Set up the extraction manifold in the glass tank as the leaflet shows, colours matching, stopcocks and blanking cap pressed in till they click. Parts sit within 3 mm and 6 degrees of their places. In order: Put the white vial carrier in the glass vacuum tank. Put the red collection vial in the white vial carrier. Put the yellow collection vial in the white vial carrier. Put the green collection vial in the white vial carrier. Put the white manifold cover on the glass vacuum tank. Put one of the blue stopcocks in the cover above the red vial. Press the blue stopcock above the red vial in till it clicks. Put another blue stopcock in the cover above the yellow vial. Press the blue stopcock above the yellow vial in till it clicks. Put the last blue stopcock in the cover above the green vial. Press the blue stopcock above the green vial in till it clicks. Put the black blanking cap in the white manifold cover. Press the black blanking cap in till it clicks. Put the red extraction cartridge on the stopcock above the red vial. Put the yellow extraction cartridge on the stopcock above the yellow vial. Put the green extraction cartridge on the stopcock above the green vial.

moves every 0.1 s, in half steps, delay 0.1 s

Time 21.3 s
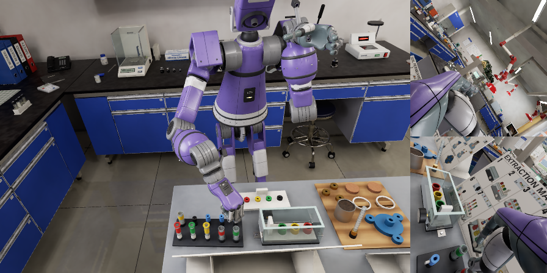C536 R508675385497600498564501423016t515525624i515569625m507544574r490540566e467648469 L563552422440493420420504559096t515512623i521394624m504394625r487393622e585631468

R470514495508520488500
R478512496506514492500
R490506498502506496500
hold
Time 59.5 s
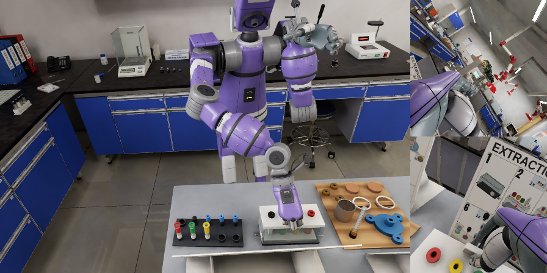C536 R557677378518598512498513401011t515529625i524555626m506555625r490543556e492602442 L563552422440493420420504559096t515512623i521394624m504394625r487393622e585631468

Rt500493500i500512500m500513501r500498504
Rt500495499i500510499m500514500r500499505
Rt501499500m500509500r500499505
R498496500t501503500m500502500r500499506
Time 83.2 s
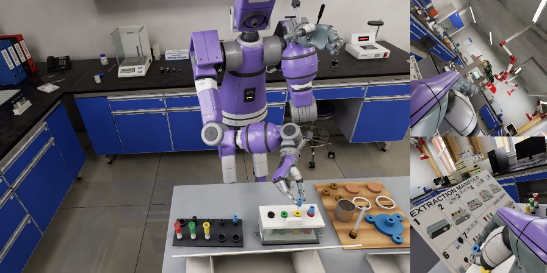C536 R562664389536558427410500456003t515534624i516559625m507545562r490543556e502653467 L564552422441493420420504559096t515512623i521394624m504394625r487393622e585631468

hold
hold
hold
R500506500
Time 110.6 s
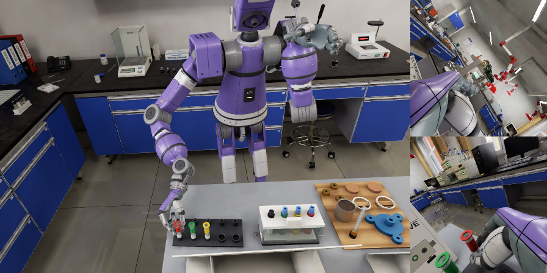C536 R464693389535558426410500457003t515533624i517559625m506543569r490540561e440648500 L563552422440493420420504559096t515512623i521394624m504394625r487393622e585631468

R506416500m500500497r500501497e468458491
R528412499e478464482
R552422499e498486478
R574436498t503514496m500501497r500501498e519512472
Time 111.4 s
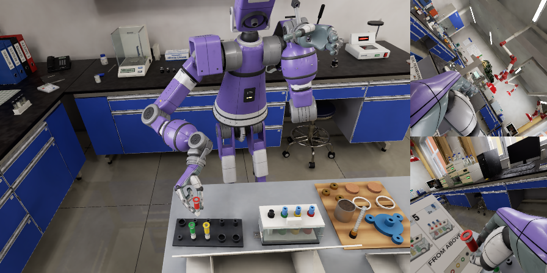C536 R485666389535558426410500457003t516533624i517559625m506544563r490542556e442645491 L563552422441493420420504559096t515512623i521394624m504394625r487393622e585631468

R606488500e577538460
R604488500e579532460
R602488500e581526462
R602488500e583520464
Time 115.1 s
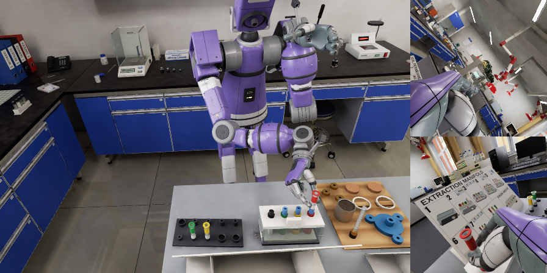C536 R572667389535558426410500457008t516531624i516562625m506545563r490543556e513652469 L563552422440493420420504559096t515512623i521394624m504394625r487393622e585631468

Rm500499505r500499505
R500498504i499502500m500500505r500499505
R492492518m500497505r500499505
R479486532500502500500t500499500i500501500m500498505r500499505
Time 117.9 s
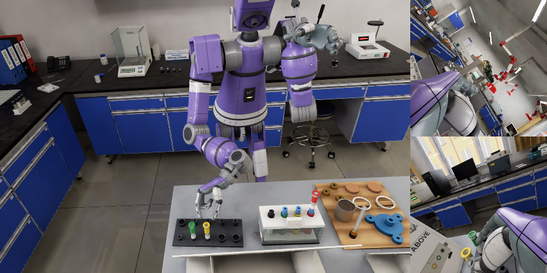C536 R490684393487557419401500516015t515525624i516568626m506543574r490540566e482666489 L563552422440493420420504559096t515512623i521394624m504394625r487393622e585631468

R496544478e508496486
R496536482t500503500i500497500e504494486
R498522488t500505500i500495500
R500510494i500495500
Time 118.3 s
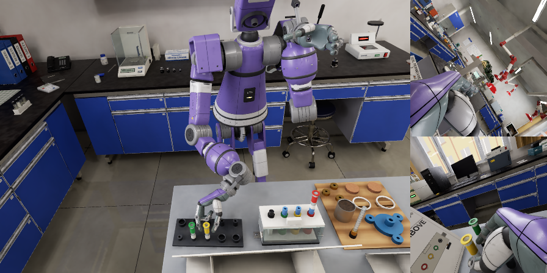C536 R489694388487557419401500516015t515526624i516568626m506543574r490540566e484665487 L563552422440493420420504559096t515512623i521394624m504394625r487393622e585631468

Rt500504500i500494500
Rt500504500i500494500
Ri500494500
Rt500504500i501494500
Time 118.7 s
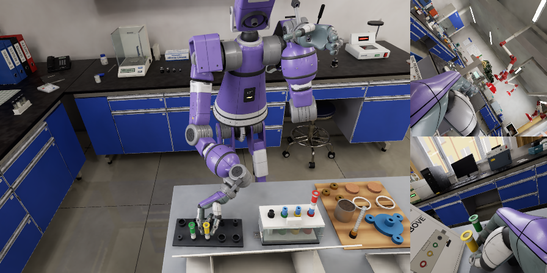C536 R489695387487557419401500516006t515531624i516561626m506544574r490540566e484665486 L563552422440493420420504559096t515512623i521394624m504394625r487393622e585631468

Rt500505499i501494498
Rt501511496i502489495m500500497r500500497
Rt501516494i502484493
Ri502485494m500500497r500500497
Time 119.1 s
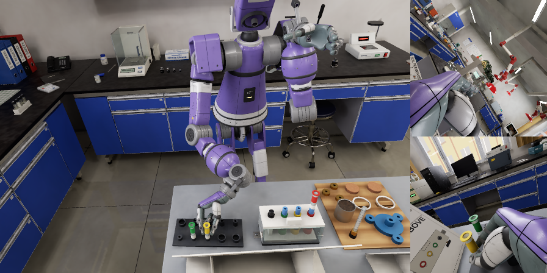C536 R489695387487557419401501516004t515532625i516558626m506544573r490540565e484665486 L563552422440493420420504559096t515512623i521394624m504394625r487393622e585631468

R500498500t501516495m500500497r500500497
R500482500m500500497
R504464500m500500497r500500497
R528452501500494500500
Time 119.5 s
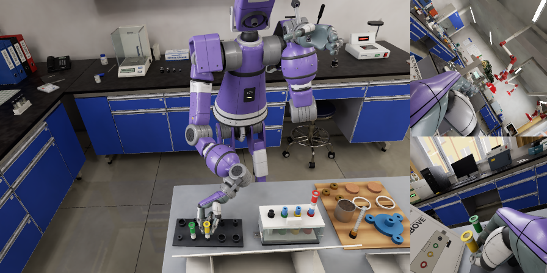C536 R489693387487557419401500516003t515533624i516558625m507544569r490541561e484665486 L563552422440493420420504559096t515512623i521394624m504394625r487393622e585631468

R556450501500486500500t502516495m500500497r500501497
R574450502500482500500
R582450502500480500500e518498490
R584452502500478500500m500500497r500501498e520496486
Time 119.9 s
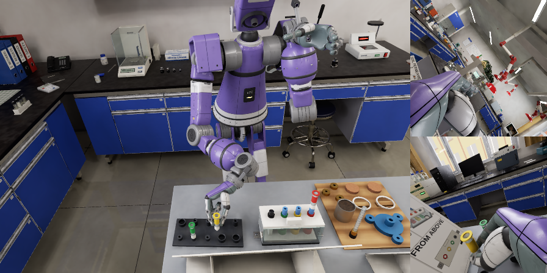C536 R500683387494558418400501507003t515533624i516558625m507544566r490541558e486665485 L563552422440492420420504559096t515512623i521394624m504394625r487393622e585631468

R584452500498478500500e526494485
R584452502498480500500e530494483
R584450502500480500500e532492481
R584452502502478500500e534490481
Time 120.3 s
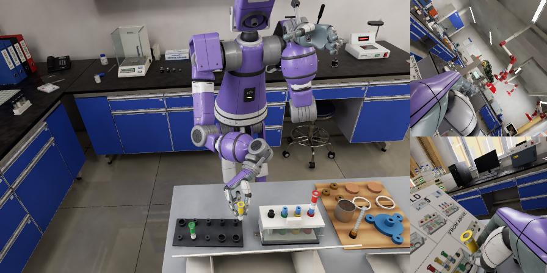C536 R519672388507557418400500492003t515533624i516558625m507544563r490542556e492664482 L563552422440492420420504559096t515512623i521394624m504394625r487393622e585631468

R584450500500478500500e536486481
R584454502500478500500e538486481
R586454502500478500500e540486481
R586456500500478498500e542484481
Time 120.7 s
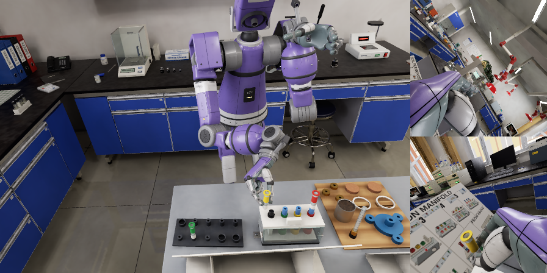C536 R538661388520558421403500476003t515533624i516558625m507544563r490542556e500661478 L563552422440492420420504559096t515512623i521394624m504394625r487393622e585631468

R586466500500478498500e540482483
R580490502500480500500e532488491
R568516502498482500500
R538534501
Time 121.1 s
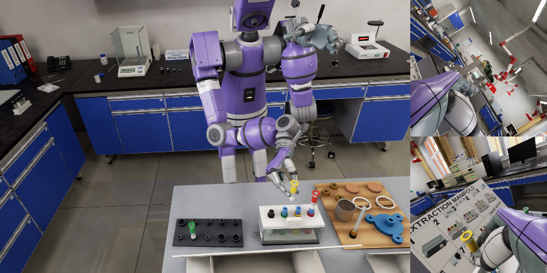C536 R557655389532558425408501461003t515533624i516558625m507544563r490542556e508657474 L563552422440492420420504559096t515512623i521394624m504394625r487393622e585631468

R512538500500496500500
R500524500
hold
hold
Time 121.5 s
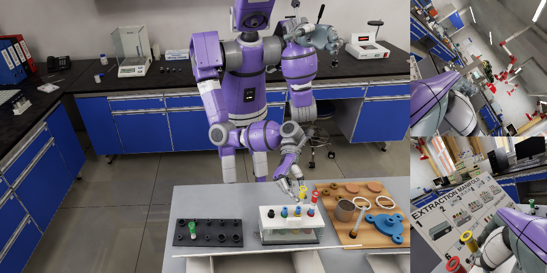C536 R562661389536557426410500457003t515533624i516558625m507544563r490542556e510659476 L563552422440493420420504559096t515512623i521394624m504394625r487393622e585631468

R500506498
R498512498
R498514500
R500512500
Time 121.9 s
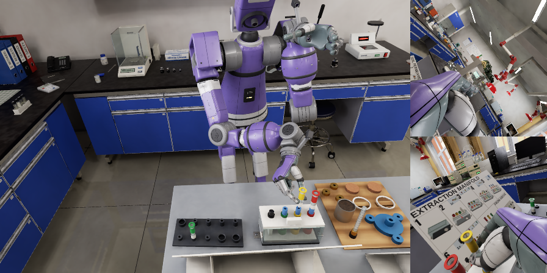C536 R562663389536557426410500456003t515533624i516558625m507544563r490542556e509659477 L563552422440493420420504559096t515512623i521394624m504394625r487393622e585631468

R500512500
R500510500
R500506500
hold
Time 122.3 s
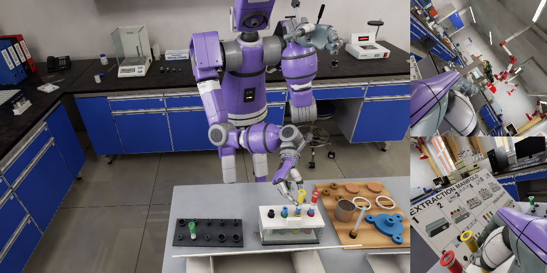C536 R562665389536557426410500457003t515533624i516558625m507544563r490542556e509659477 L563552422440493420420504559096t515512623i521394624m504394625r487393622e585631468

hold
R500504500
R500506500t502512497i502489497m500501499r500501500
R500506500t501504499i501496499m500501500r500501500
R500506500t500499500i500500499m500499500r500499500
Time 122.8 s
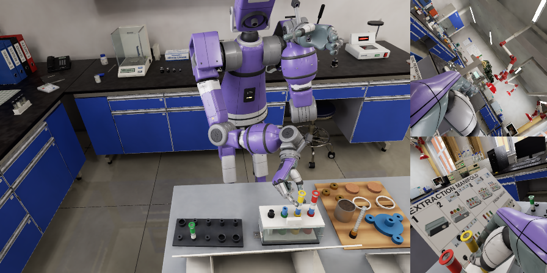C536 R562666389536557426410500456003t515533624i516558625m507544563r490543556e509660478 L563552422440493420420504559096t515512623i521394624m504394625r487393622e585631468

Rt500498500i500501500m500499501r500499500
Rt499498500i499502500
R500502500t499498500
Rt499495500i499506500m500500501r500500502
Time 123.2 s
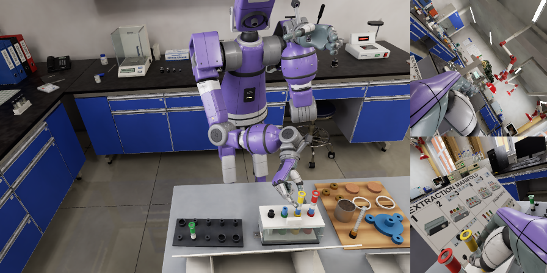C536 R562667389536557426410500456007t515531624i516560626m507544564r490542556e509660478 L563552422440493420420504559096t515512623i521394624m504394625r487393622e585631468

Rt500496500m500500505r500499505
Ri500505500m500500504r500499505
Rm499500507r500499506
R494494514r500499505
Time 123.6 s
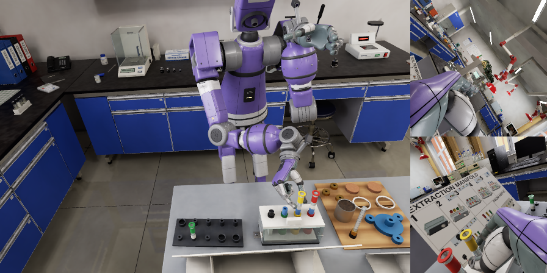C536 R562667389536557426410500456013t515526624i515566626m507544567r490541560e509660478 L563552422440493420420504559096t515512623i521394624m504394625r487393622e585631468

R483486530t500499500i500501500m499500505e478510510
R461486531m500500502r500500502e458514513
R436492521m500500502r500500501e444516517
R416504512r500500501e426518520
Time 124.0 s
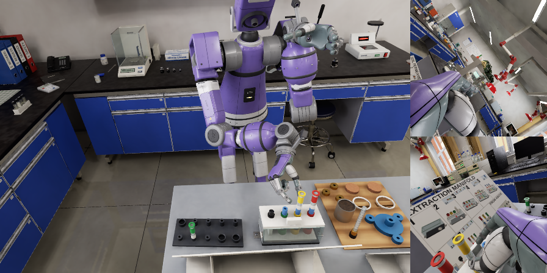C536 R558665393536557426410500456015t515526624i515568626m506543573r490540565e504662480 L563552422440492420420504559096t515512623i521394624m504394625r487393622e585631468

R406512502e412508512
R402518498e408502514
R402516498e412500522
R402520500m500500501e417498528
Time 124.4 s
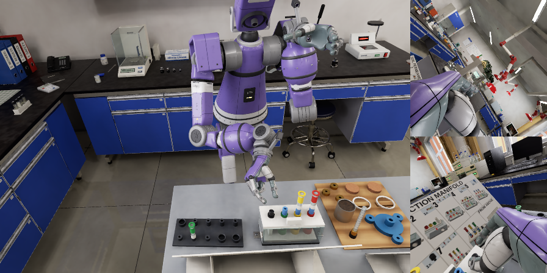C536 R538667395536557426410501456015t515526624i515568626m506543574r490540566e486664483 L563552422440492420420504560096t515512623i521394624m504394625r487393622e585631468

R400520500e415492530
R402518498e419486532
R402520498e421480532
R402520498e423476534
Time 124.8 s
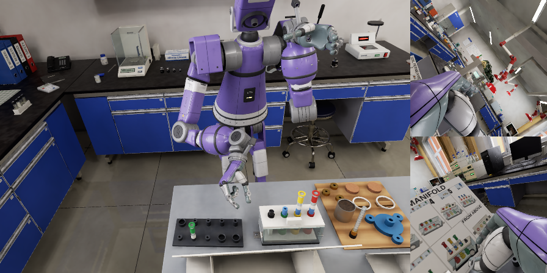C536 R516671395536557426410501456015t515526624i515568626m506543574r490540566e468662490 L563552422440492420420504560096t515512623i521394624m504394625r487393622e585631468

R402520500e425472534
R406518500e431468532
R406520500e437466531
R406520498e443464529
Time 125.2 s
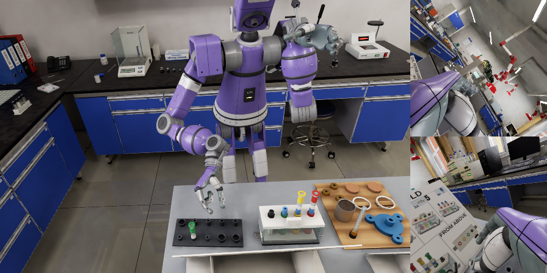C536 R495675395536557426410501456015t515526624i515568626m506543574r490540566e451656497 L563552422440493420420504560096t515512623i521394624m504394625r487393622e585631468

R412520500e449464527
R430516500e462472521
R448516499e476480515
R472510501
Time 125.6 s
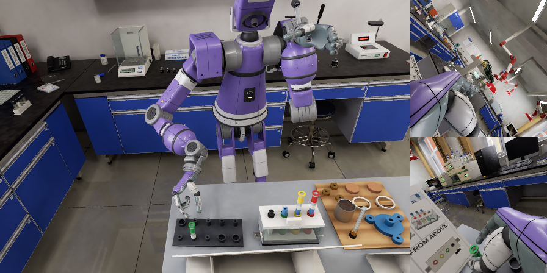C536 R477679394536557426410501456015t515526624i515568626m506543574r490540566e440649503 L563552422440493420420504560096t515512623i521394624m504394625r487393622e585631468

R490502500
hold
hold
R506518492
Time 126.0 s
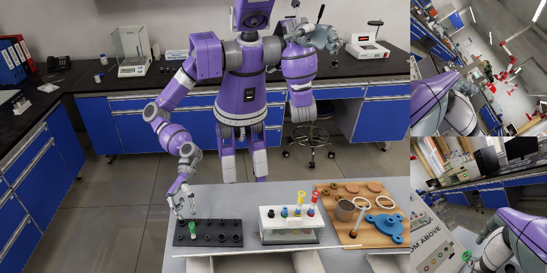C536 R473680394536557426410501456015t515526624i515568626m506543574r490540566e439647504 L563552422440493420420504559096t515512623i521394624m504394625r487393622e585631469

R510536484
R512546478
R512546478
R512542480e528520485
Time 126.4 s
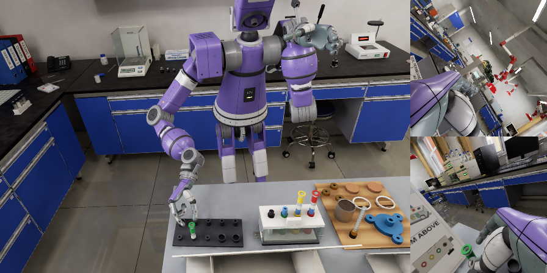C536 R474687391536557426410500456015t515526624i515568626m506543574r490540566e444652502 L563552422441493420420504559096t515512623i521394624m504394625r487393622e585631468

R508534484t500502500i500496500e522514486
R504524490t500505500i500494500e514510492
R502512496i500494500
Rt500504500i500494500
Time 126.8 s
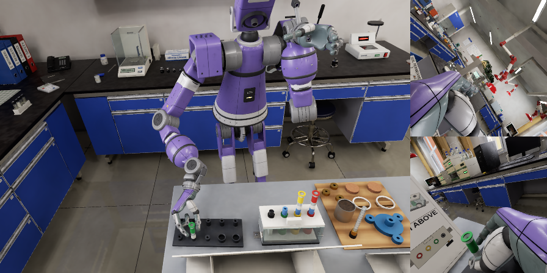C536 R476695388536557426410500456012t515527624i515565626m506543574r490540566e448655500 L563552422440493420420504559096t515512623i521394624m504394625r487393622e585631468

Rt500504500i500494500
Ri501494500
Rt500501500i500497499
Rt500505498i501493497m500500499r500500499
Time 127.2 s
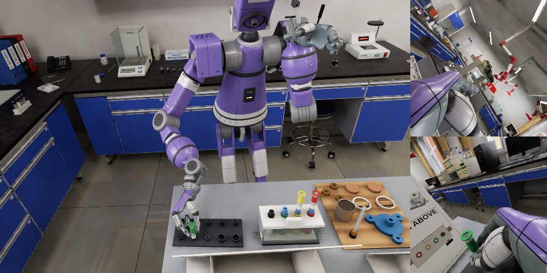C536 R476695387536557426410500456005t515531625i516559626m506543574r490540566e449655500 L563552422440492420420504559096t515512623i521394624m504394625r487393622e585631468

Rt501511496i502488495m500500497r500500497
Rt502517494i503485494
Rm500500497r500500497
R500496500i502486495m500500497r500500497
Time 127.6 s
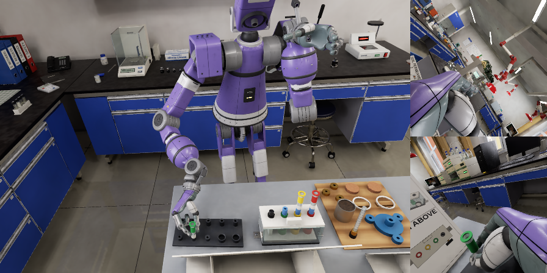C536 R476695387536557426410500456004t515532624i516557625m506543572r490540564e449655500 L563552422440493420420504559096t515512623i521394624m504394625r487393622e585631468

R500478500t502515496m500500497
R506460500m500500497r500500497
R538452501
R570454500m500500497r500501497e524510479
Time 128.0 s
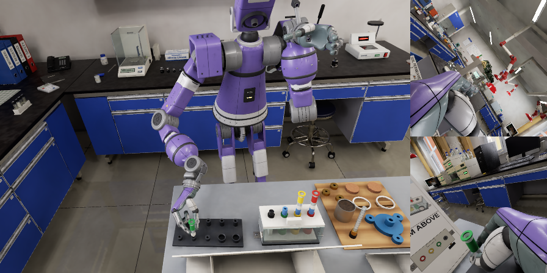C536 R477690387536557426410500456003t515532624i516558625m506544569r490540560e447654499 L563552422440492420420504559096t515512623i521394624m504394625r487393622e585631468

R590456500e539518473
R598454500e551522469
R598456502m500500497r500501498e557522467
R598454502e563520465
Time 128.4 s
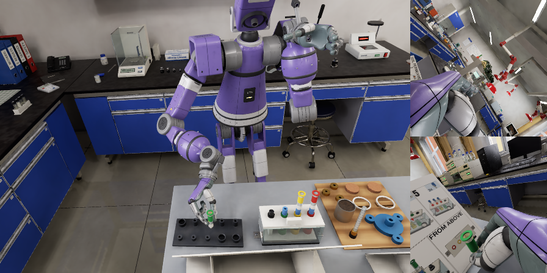C536 R494681388536557426410500457003t515532624i516558625m506544566r490541558e455658494 L563552422441492420420504559096t515512623i521394624m504394625r487393622e585631468

R596456502e567516464
R598454502m500501498r500501499e573512462
R598454502e577508462
R596458502e579504462
